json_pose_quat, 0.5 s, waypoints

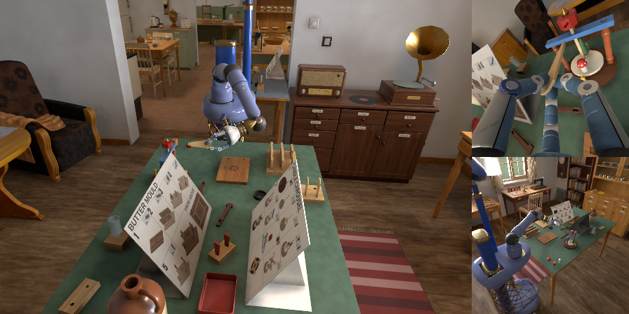R 710 19 204, 43 -87 -26, -51 1 -86, 1, tips 0 -9 147, 6 5 145, -6 5 145. Base. Camera 1867 248 801, -87 -8 -49, -10 100 1
{"arm": {"position": [0.710, 0.019, 0.204], "rotation": [0.003, 0.356, -0.709, 0.608], "gripper": 0.001, "thumb": [0.000, -0.009, 0.147], "index": [0.006, 0.005, 0.145], "middle": [-0.006, 0.005, 0.145]}, "base": [0.000, 0.000, 0.000]}

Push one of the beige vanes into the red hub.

{"arm": {"position": [0.715, -0.026, 0.200], "rotation": [-0.010, 0.353, -0.684, 0.638], "gripper": 0.000, "thumb": [0.000, 0.004, 0.139], "index": [-0.006, -0.004, 0.137], "middle": [0.007, -0.004, 0.136]}}
